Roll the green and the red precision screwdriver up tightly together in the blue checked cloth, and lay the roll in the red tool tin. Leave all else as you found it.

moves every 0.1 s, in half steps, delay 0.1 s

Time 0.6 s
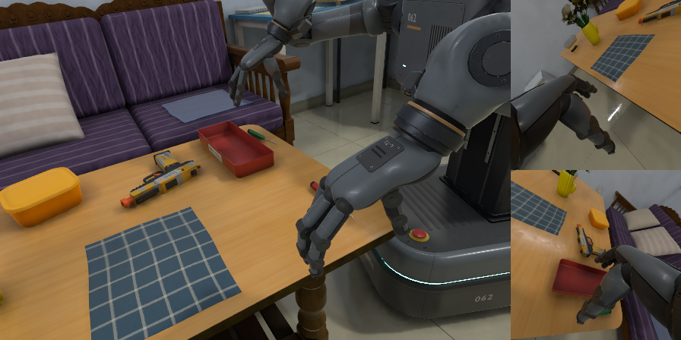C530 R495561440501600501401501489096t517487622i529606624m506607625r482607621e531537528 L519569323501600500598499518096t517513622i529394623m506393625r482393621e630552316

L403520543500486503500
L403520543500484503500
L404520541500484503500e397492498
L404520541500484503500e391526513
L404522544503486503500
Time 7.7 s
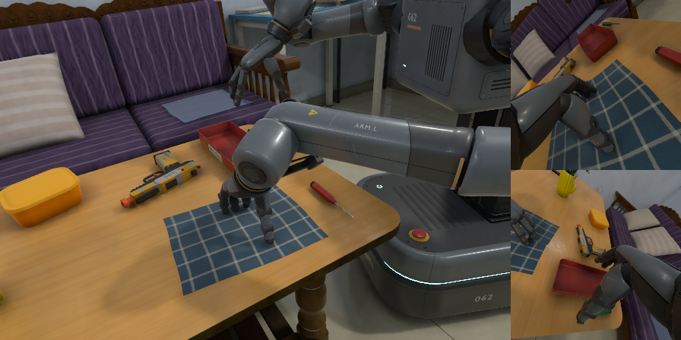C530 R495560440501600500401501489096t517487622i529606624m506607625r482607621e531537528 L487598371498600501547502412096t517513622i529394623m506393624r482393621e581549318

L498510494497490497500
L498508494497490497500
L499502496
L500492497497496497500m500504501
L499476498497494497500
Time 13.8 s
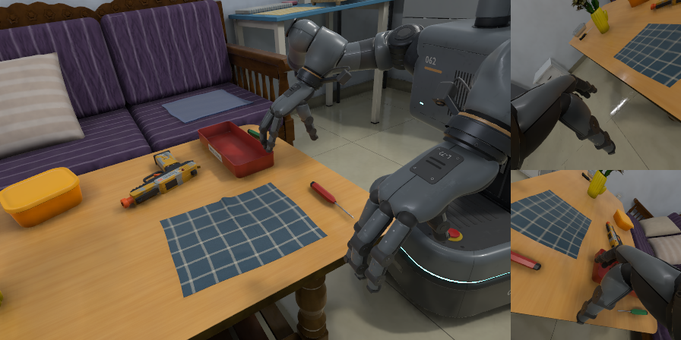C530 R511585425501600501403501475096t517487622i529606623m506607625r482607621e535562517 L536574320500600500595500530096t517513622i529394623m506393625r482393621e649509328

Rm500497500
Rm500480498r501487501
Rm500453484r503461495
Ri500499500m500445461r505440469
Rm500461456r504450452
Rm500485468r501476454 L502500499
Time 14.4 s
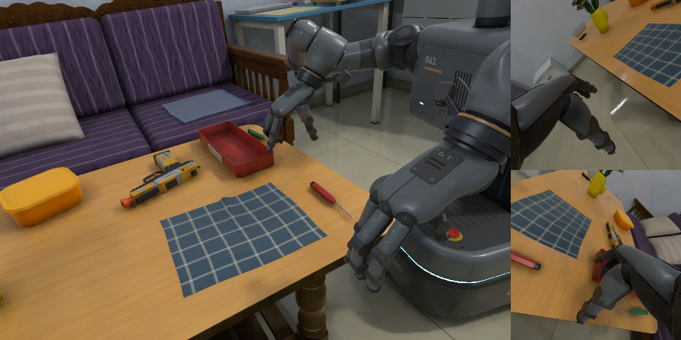C530 R511585425501600501403501475084t517487622i529606624m506570615r485577619e535562517 L536574320500600500595500530096t517513622i529394623m506393625r482393621e649509328

Rm500497487
Rm500500496
Rt500501500i500497501m500500499
R489500525t500506502i499488502r500500499
R474500556500498500500t500512502i499484499
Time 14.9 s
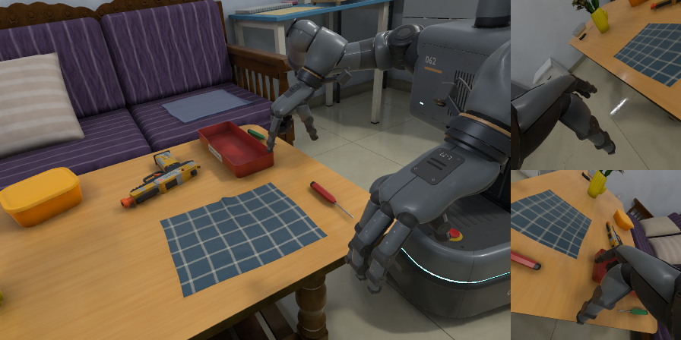C530 R511585425501600501403501475071t517487622i529604624m506544575r487540567e535562517 L536574320500600500595500530096t517513622i529394623m506393625r482393621e649509329

R463500578498496501500t500514501i499487497 L500498503
R464500582t500510499i499490490
R464500582500496500500t500508494i499489486
R463500581t500511486i499489488e551492564
R462502579500496500500t500511485i499490494e551492554 L502500499
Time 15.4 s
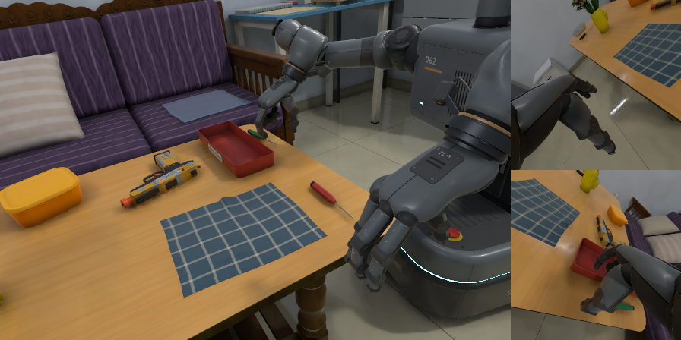C530 R503585444500600500404500473042t517504622i527581615m506544575r487540567e545559535 L536574320500600500595500530096t517513622i529394623m506393625r482393621e649509329

R463502581t500510490i499492499e553488554
R463500581500498500500t500510496
R463500581500496500500t500502500i500497499m500500499
R463502581t500499499i500499499
R465502579500498500500t500502500
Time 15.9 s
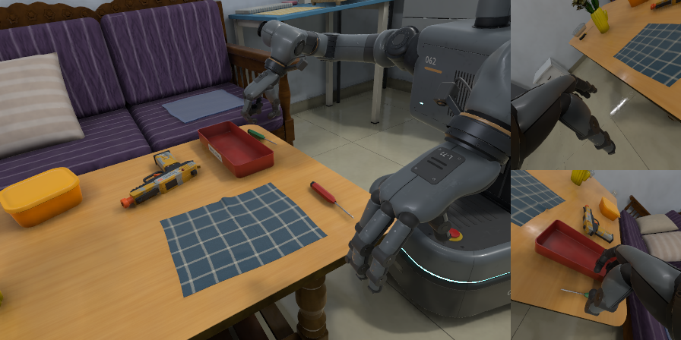C530 R494586463500600500405500470021t517520608i526569609m506544575r487540567e559555549 L536574320500600500595500530096t517513622i529394623m506393625r482393621e649509329

R474500556500498500500t500504499
R489500525t500505500m500500501
R498500504t500504499i499495499m500499500r500500499
Rt500499500i500500501r500501500
Rt500500499i500499500r500500501
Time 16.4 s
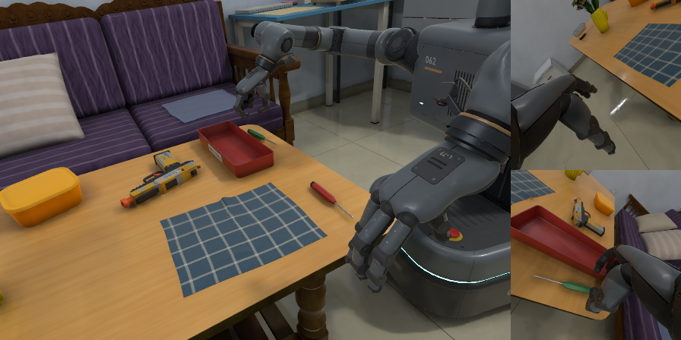C530 R487586477500600500405500468017t517523608i526569608m506544575r487540567e565552553 L536574320500600500595500530096t517513622i529394623m506393625r482393621e649509329

Rt500499502i500503504m500500502r500500501
Rt500493510i501512512m500503516
Rt500482516i502526516m500521539
Rt500471512i503533509m500544545 L498500501
Rt500475505i502521503m500552531
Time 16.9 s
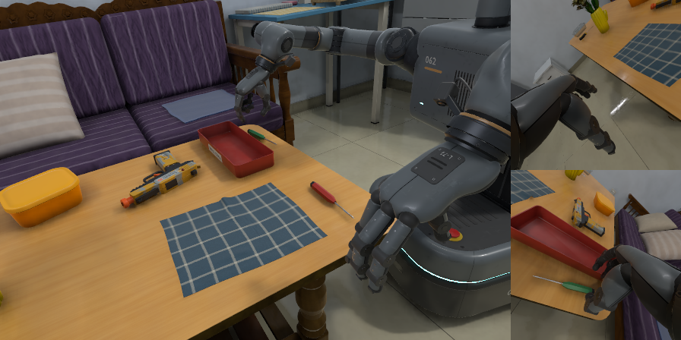C530 R487586477500600500405500468044t517510621i527588624m506553605r487540567e565552553 L536574320500600500595500530096t517513622i529394623m506393625r482393621e649509329

Rt500483499m500538510
Ri500502500m500519501
R500500503t500496499i500503499m500512499
hold
R500500500
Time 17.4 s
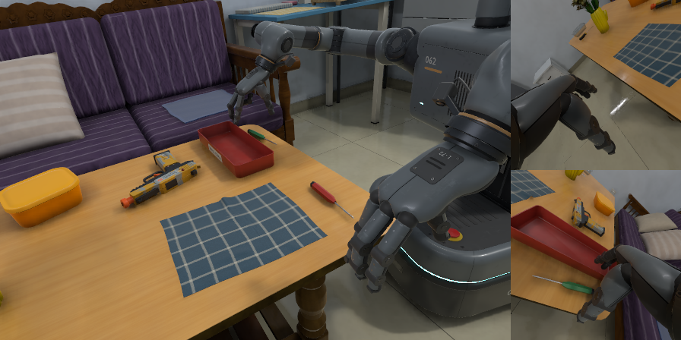C530 R487586477500600500405500468096t517488622i529605624m506604625r487540567e565552553 L536574320500600500595500530096t517513622i529394623m506393625r482393621e649509329

Re503474500
Re506454500
Re508450501
Re506458498
Re506462498
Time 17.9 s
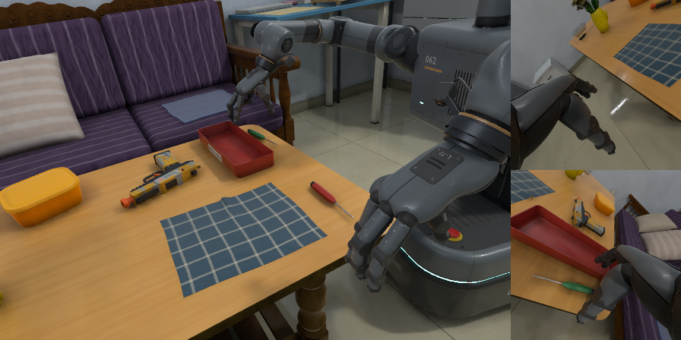C530 R487586477500600500405500468096t517487622i529606624m506607624r487540567e566545553 L536574320500600500595500530096t517513622i529394623m506393625r482393621e649509328

R500498500e505466496
Re505470496
Re506472498
Rt500510502i500496501m500495500
R502500499501496502500t500515502i499491501m500490500
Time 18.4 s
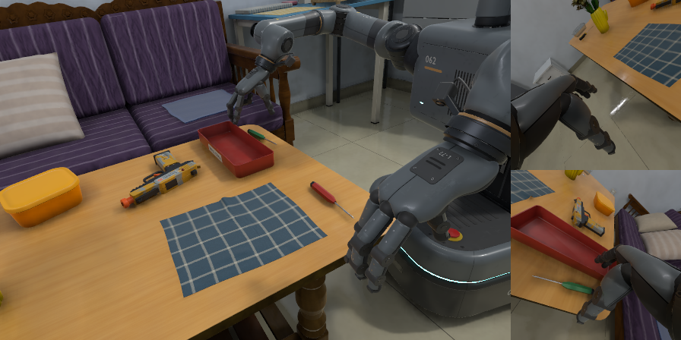C530 R487586477500600500405500468096t517488622i529605624m506607624r487540567e568536553 L536574320500600500595500530096t517513622i529394623m506393625r482393621e649509328

R502502499501490502500t500516501i499489500m500487500 L502500499
R502500499500488500500t500511500i499490499m500487500
R502500499500490500500t500510499i499491499m500487500
R503502497500490500500t500512500i499488500m500488500
R502502499500490500500t500515500i499487500m500488500
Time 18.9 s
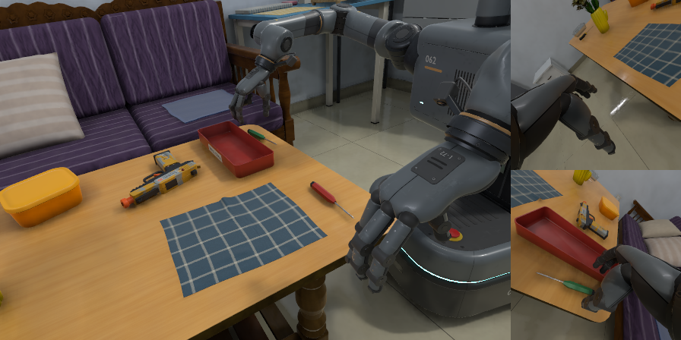C530 R488586476500600500408500460062t517509623i527588624m506587624r487540567e568535553 L536574320500600500595500530096t517513622i529394623m506393625r482393621e649509329

R502500499500490500500t500512500i499487500m500488500
R502500499500490500500t500509500i499488500m500488500
R502500499500490500500t500502500i500498500m500498500r500500499
R502502499500490500500t500497500i500500501m500499500
R504502499500490500500t500501500i500497500m500497500
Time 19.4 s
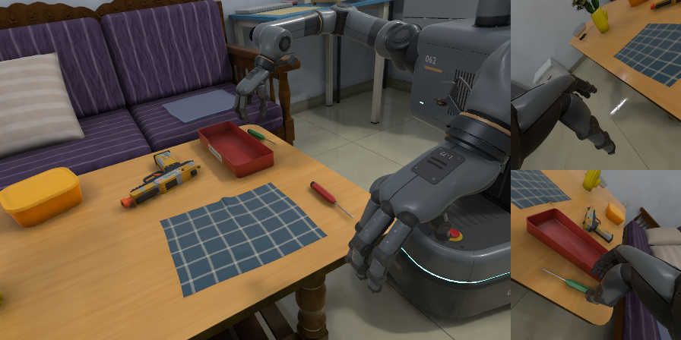C530 R488586476500600501412500452034t517523624i526573625m506573624r487540567e569536553 L536574320500600500595500530096t517513622i529394623m506393625r482393621e649509329

R505502496500488500500t501511498i499493499m500493499r500500499
R504502492500488500500t500501500i500498500m500499500e491534502
R502502499t500503500i500498500m500499500r500500501e495562509
R501502510t499497501i500500501m500501501e498554507
R499498511e505524506 L498500501
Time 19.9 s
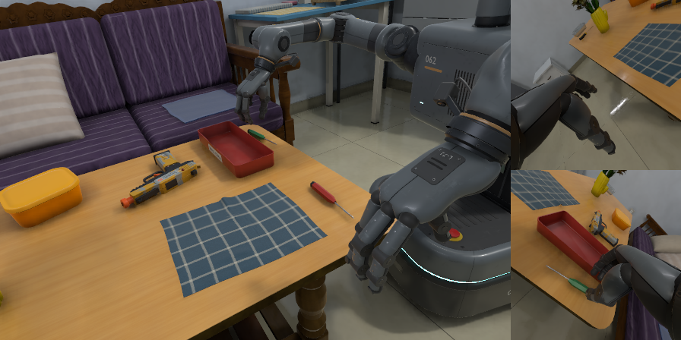C530 R489587476500600500417500445027t517526623i526569625m506569624r487540566e568542554 L536574320500600500595500530096t517513622i529394623m506393625r482393621e649509329

hold
Rt500499500
hold
hold
R500500494i500500499 L502500499
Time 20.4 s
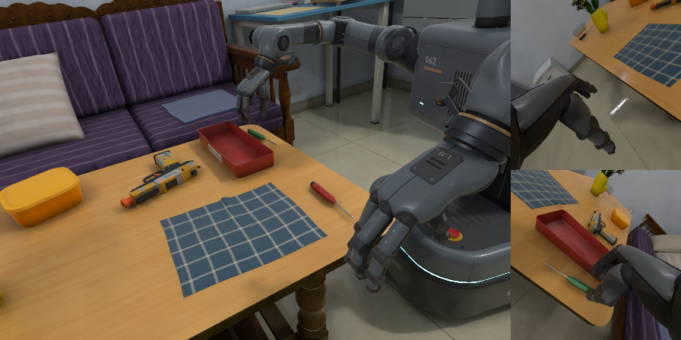C530 R489587477500600500417500445028t517524624i525569625m506570625r487540567e569545555 L536574320500600500595500530096t517513622i529394623m506393625r482393621e649509328

R501500489500498500500e489522496
R501500492
hold
hold
hold
R503508500495500507500
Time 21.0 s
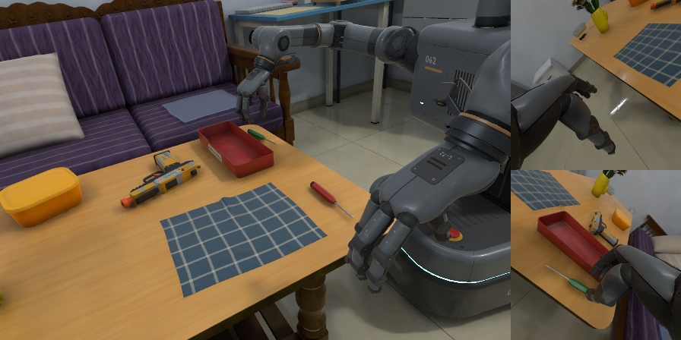C530 R489587475500600500417500444028t517524624i526569624m506570625r487540567e567548554 L536574320500600500595500530096t517513622i529394623m506393625r482393621e649509329

R506518500490500513500
R507522502489500515500
R507522502489498515500
R506524498492498509500
R504528499497500505500
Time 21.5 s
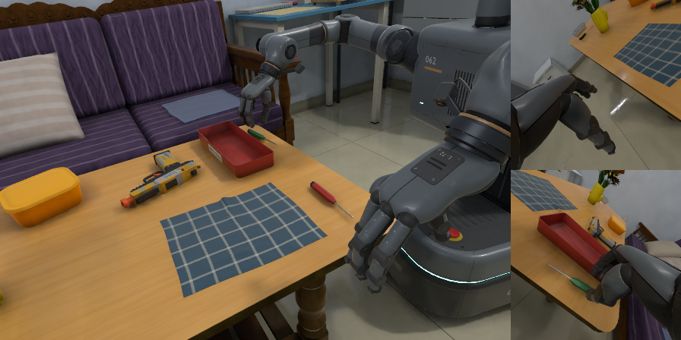C530 R490590475491599494418489444028t517524624i526569624m506570625r487540567e574543557 L536574320500600500595500530096t517513622i529394623m506393625r482393621e649509329

R502528499
R500526500498500501500
R500522500
R498518501
R500510500
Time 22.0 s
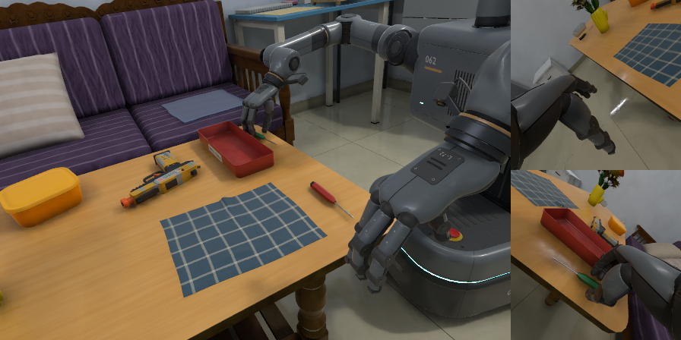C530 R490598475487599491419484444028t517524624i526569624m506570625r487540567e575545558 L536574320500600500595500530096t517513622i529394623m506393625r482393621e649509329

hold
hold
hold
R498504501503500497500t500505500i500496500m500494500
R500504500505500493500
R500504500506500492500t500505500i500496500m500494499
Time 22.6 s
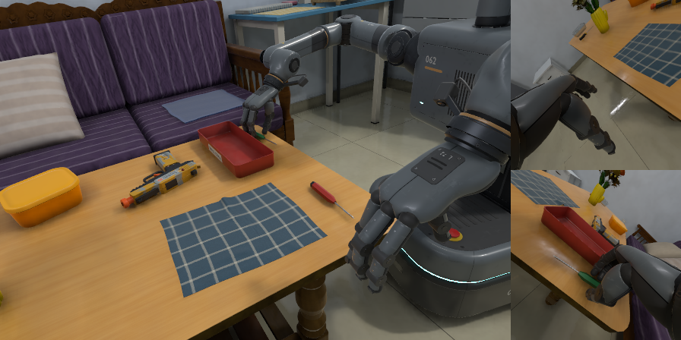C530 R491598475488599492419485444026t517525624i525568624m506568625r487540567e575546558 L536574320500600500595500530096t517513622i529394623m506393625r482393621e649509329

R501504502505500493500t500504500i500496500m500494499
R501502502504500492500t500504500i500496500m500495500
R500502500504500492500t500504500i500496500m500496500
R500502500503500495500t500499500i500496500m500501500
Rt500502500i500499500m500499500 L498500501
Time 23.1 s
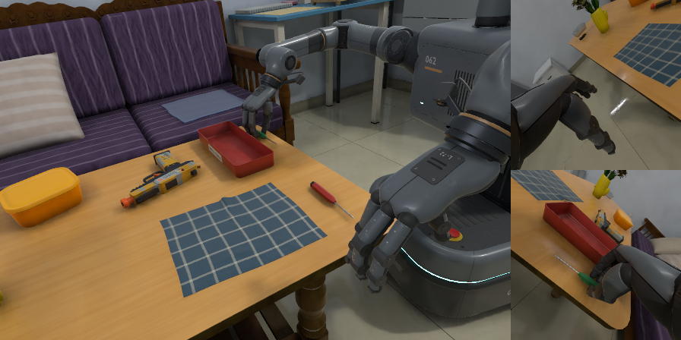C530 R491599475495600496418494443014t516531624i525562625m506560625r487540567e572549557 L536574320500600500595500530096t517513622i529394623m506393625r482393621e649509329

R501502502t501507498i500499499m500497499r500500499
Rt501512497i500497499m500494498r500500497
Rt501513496i500495498m500493497
Rr500500497
R500498500i500494498r500500497
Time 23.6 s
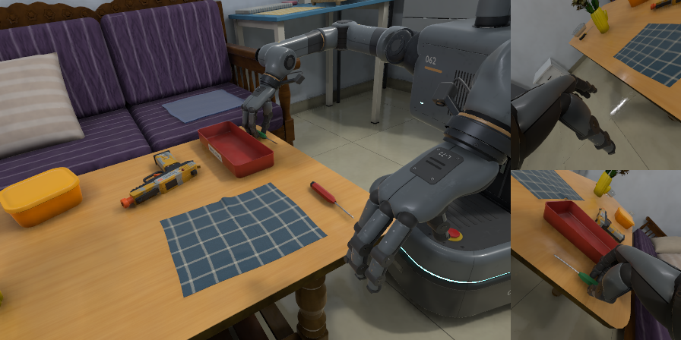C530 R491599475496600497418495443012t516533623i525561624m506560625r487540564e571549556 L536574320500600500595500530096t517513622i529394623m506393625r482393621e649509328

R500486500r500500497
R500472500r500500497
R500458500
R499450496502500499500m500493497r500500497
R497448481502502499500
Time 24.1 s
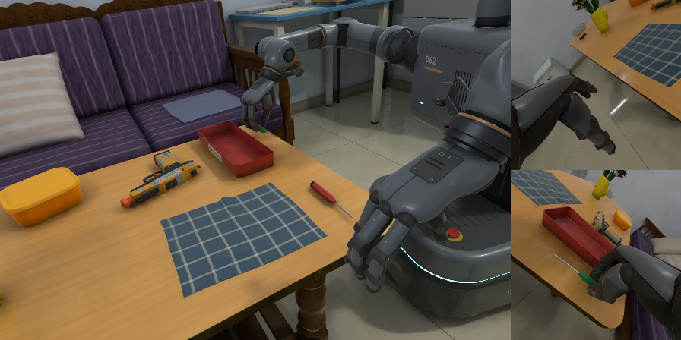C530 R491593475496600497418495443012t516533623i525561624m506560625r487540560e572547556 L536574320500600500595500530096t517513622i529394623m506393625r482393621e649509328

R496452464502502499500 L502500499
R492462444502502499500r500501499
R491474424502504499500
R488486408
R488492398500504500500r500501499
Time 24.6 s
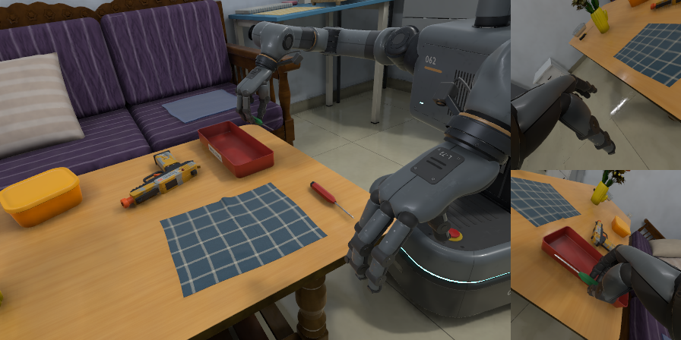C530 R489583461497600498416497445012t516533623i525561624m506560625r487541558e560552550 L536574320500600500595500530096t517513622i529394623m506393625r482393621e649509329

R487498394500506500500
R488500392500506500500
R488500392500504500500
R487498394500504500500
R488498395500504500500
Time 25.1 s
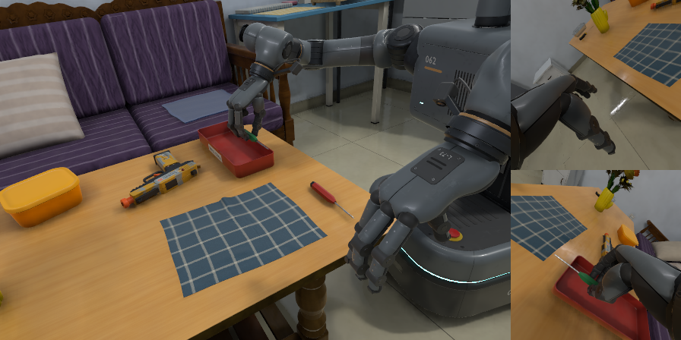C530 R486582433498600499414498449012t516533623i525561624m506560625r487542557e540557529 L536574320500600500595500530096t517513622i529394623m506393625r482393621e649509329

R488500395500506500500e460504406
R487500394500506500500
R487500394500504500500 L498500501
R486500397498504501500
R486504397498506501500
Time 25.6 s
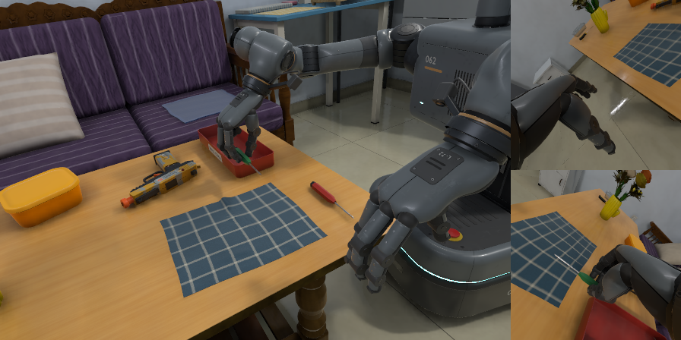C530 R482582404499600500412500453012t516533623i525561624m506560625r487542557e529556502 L536574320500600500595500530096t517513622i529394623m506393625r482393621e649509328

R486508397
R486516399499504498500
R486532405499504498500e514502402
R487542417498504501500e519508414
R492532450
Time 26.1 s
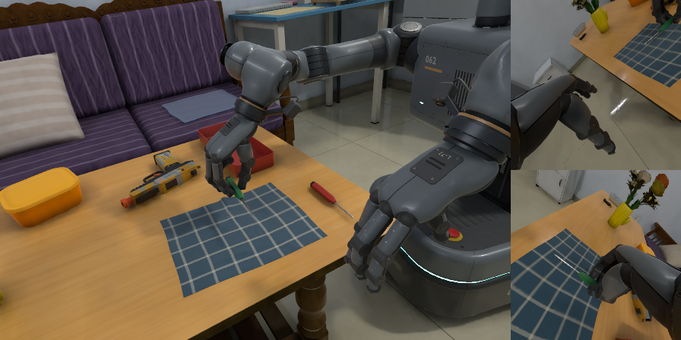C530 R479587377501600501410501457012t516533623i525561624m506560625r487542557e530552474 L536574320500600500595500530096t517513622i529394623m506393625r482393621e648509328

hold
hold
hold
hold
hold
hold
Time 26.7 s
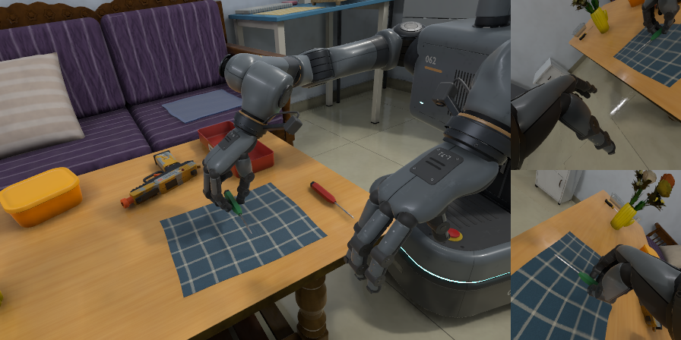C530 R479590373500600500410500457012t516533623i525561624m506560625r487542557e532553467 L536574320500600500595500530096t517513622i529394623m506393625r482393621e649509328

R500498503 L502500499
hold
hold
R500502500
R503516500
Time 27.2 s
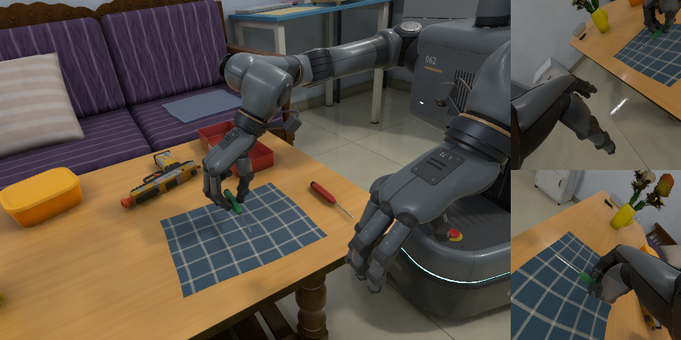C530 R478589374500600500410500457012t516533623i525561624m506560625r487542557e531553468 L536574320500600500595500530096t517513622i529394623m506393625r482393621e649509329

R504530499499498498500
R504534499499496498500
R504530499502496499500
R502524499
R500520500
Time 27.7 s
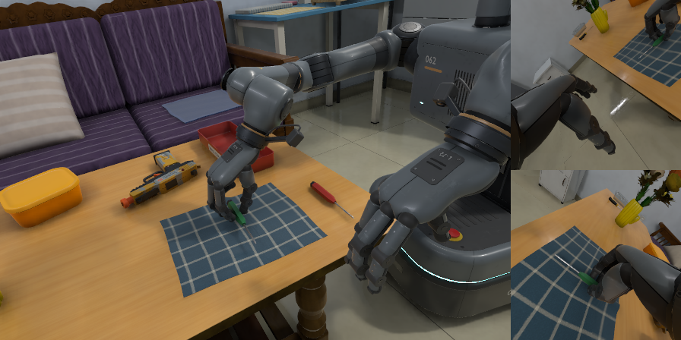C530 R479596374500600500410500455012t516533623i525561624m506560625r487542557e531556468 L536574320500600500595500530096t517513622i529394623m506393625r482393621e649509329

R500512500
R500504500
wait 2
R500500503t501505499i500497500m500496499 L498498501
R500502503t501500500i500499500m500499500
Rt500499500i500501500m500501500
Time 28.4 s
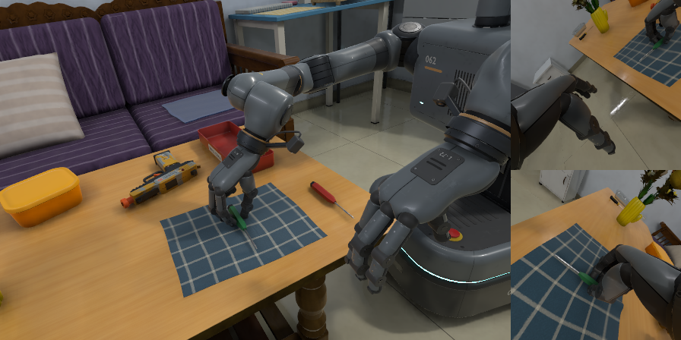C530 R479599373500600500411501455012t516533623i525561624m506560625r487542557e532558468 L536574320500600500595500530096t517513622i529394623m506393625r482393621e649509328

R500500500t500499500i500502500m500502500
R500494500t500499500i500503500m500503500
R502486499t500498500i500503500m500503500
R503474500t500492500i501508500m500509500r500499504
R508466504i501506500r500498506
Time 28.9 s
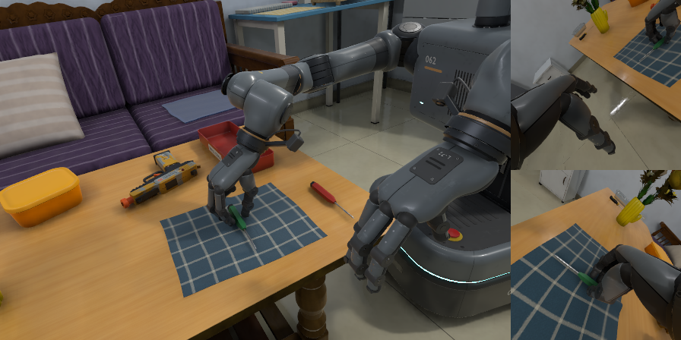C530 R479598374501600500411501455018t517530624i525564625m506563625r487542557e531557469 L536574320500600500595500530096t517513622i529394623m506393625r482393621e649509328

R519460507r500498506
R534460513500502500500r500499506
R555464519i500501500r500500504e493500532 L503500500
R573470525500502500500
R585480530500504500500
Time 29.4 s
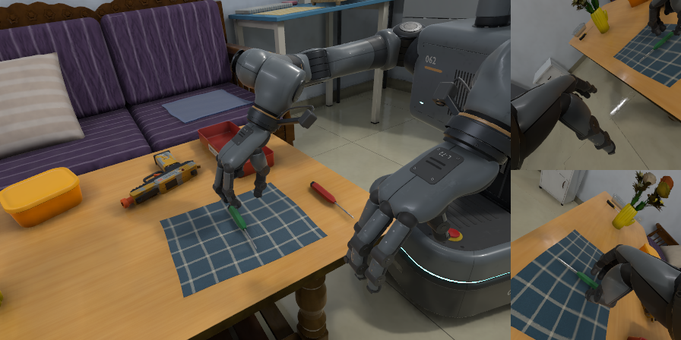C530 R487588376500600500410500456032t517523624i526571625m506571625r487540565e530554473 L536574320500600500595500530096t517513622i529394623m506393625r482393621e649509329

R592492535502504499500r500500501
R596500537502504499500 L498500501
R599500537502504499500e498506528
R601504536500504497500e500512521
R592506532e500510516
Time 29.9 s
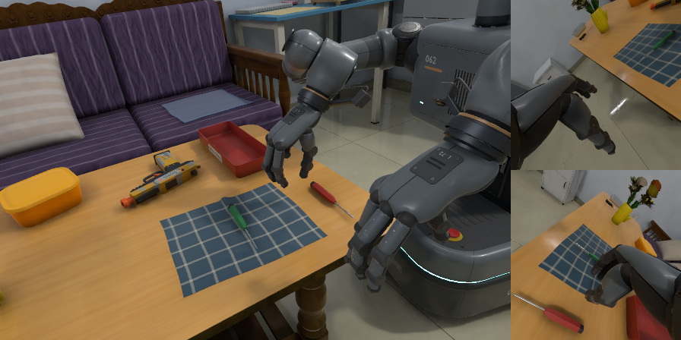C530 R511585385499600499409499459032t517522624i526571625m506571625r487540567e528555484 L536574320500600500595500530096t517513622i529394623m506393625r482393621e649509328

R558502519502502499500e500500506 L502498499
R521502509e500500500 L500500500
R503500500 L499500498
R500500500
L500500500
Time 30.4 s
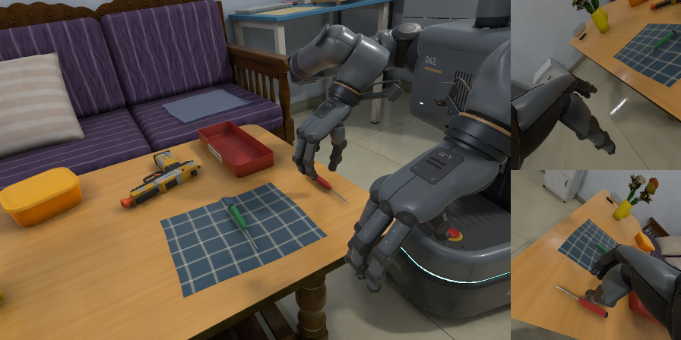C530 R524586390500600499408500461032t517522624i526571625m506571625r487540567e528556486 L536574320500600500595500530096t517513622i529394623m506393625r482393621e649509328

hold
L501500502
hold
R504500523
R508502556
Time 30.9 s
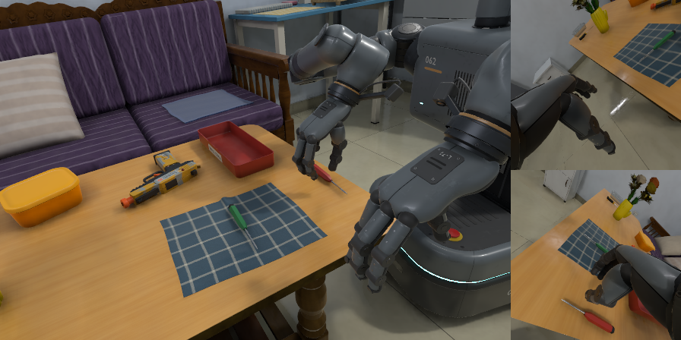C530 R524586390500600500408500461032t517522624i526571625m506571625r487540567e528556486 L536574320500600500595500530096t517513622i529394623m506393625r482393621e649509329

R510502575502500499500
R511502572
R509502563e509510560
R508500553500498500500
R505500535
